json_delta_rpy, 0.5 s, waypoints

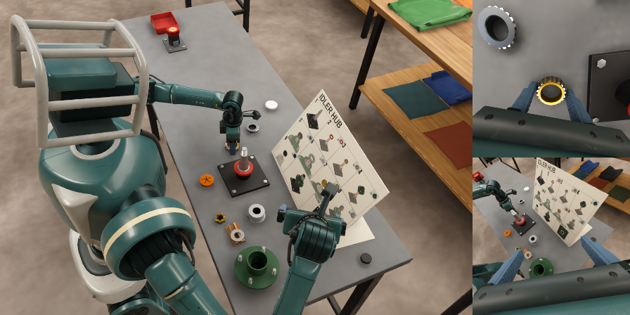R 391 -292 335, 48 53 -70, 74 -67 0, 110. L 484 224 13, 0 0 -100, -47 -88 0, 56. Base. Camera -2 -623 1108, 33 55 -77, 87 -49 1

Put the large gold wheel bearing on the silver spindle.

{"left": {"position": {"x": -0.4, "y": 0.0, "z": 6.2}, "grip": 0.46}, "base": {"forward": -0.1, "left": 0.1, "turn_left": 0.0}}
